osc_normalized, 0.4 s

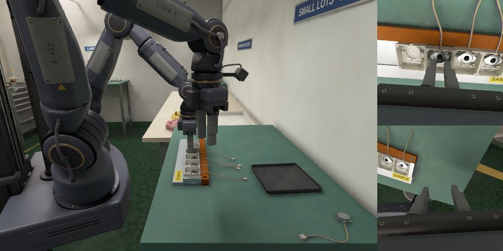R 344 -280 1072, 0 1 -100, 0 -100 -1, 42. L 419 -4 922, 0 0 -100, -42 -91 0, 14. Base. Camera 106 -736 1259, 37 88 -29, 92 -39 -2

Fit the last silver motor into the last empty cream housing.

[0.000, 0.000, 0.000, 0.000, 0.000, 0.000, 0.24, -0.026, 0.009, -0.001, 0.000, 0.000, 0.000, 0.75, 0.000, 0.000, 0.000]
